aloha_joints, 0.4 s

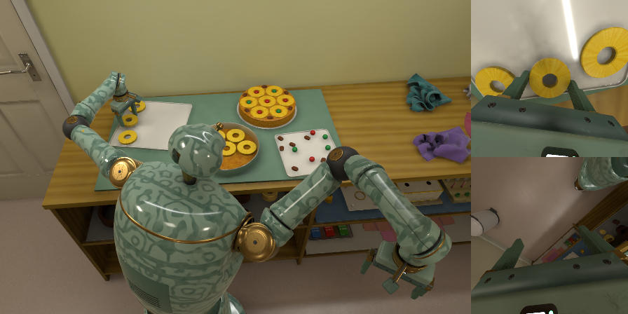R joints 142 19 54 104 7 129 -4, 179 -570 266, 1 0 -100, 0 100 0, 110. L joints 141 84 -122 77 -124 112 -134, 473 618 40, -1 0 -100, -100 -1 1, 77. Torso joints 147. Base. Camera -276 -423 1078, 57 35 -75, 51 -86 -2
[2.466, 1.464, -2.123, 1.343, -2.159, 1.955, -2.338, 0.70, 2.485, 0.332, 0.936, 1.814, 0.122, 2.249, -0.063, 1.00, 0.147, 0.000, 0.000, 0.000]

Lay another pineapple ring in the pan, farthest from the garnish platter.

[2.528, 1.459, -2.047, 1.535, -2.254, 2.147, -2.106, 0.67, 2.485, 0.331, 0.936, 1.815, 0.122, 2.249, -0.063, 1.00, 0.147, 0.000, 0.000, 0.000]
